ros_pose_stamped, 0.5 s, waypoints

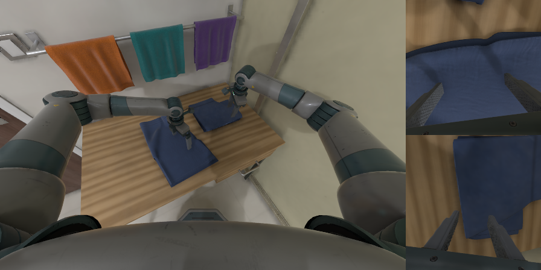R 725 -171 899, 19 5 -98, 96 21 20, 60. L 566 126 814, 0 0 -100, -71 -70 0, 128. Base. Head 0 54. Camera 130 0 1483, 58 0 -82, 0 -100 0
right_pose: {position: {x: 0.7246, y: -0.1710, z: 0.8990}, orientation: {x: 0.624, y: 0.775, z: 0.080, w: 0.061}}
right_gripper: {position: 0.0603}
left_pose: {position: {x: 0.5659, y: 0.1255, z: 0.8137}, orientation: {x: -0.922, y: 0.388, z: 0.002, w: 0.001}}
left_gripper: {position: 0.1280}
base: {forward: 0.0000, left: 0.0000, turn_left: 0.000}
head: {pan: 0.001, tilt: 0.951}

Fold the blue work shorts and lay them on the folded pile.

right_pose: {position: {x: 0.6715, y: -0.0794, z: 0.8925}, orientation: {x: 0.576, y: 0.815, z: 0.048, w: 0.035}}
right_gripper: {position: 0.0673}
left_pose: {position: {x: 0.5323, y: 0.1771, z: 0.8493}, orientation: {x: -0.903, y: 0.429, z: 0.001, w: 0.000}}
left_gripper: {position: 0.1050}
head: {pan: 0.001, tilt: 0.950}
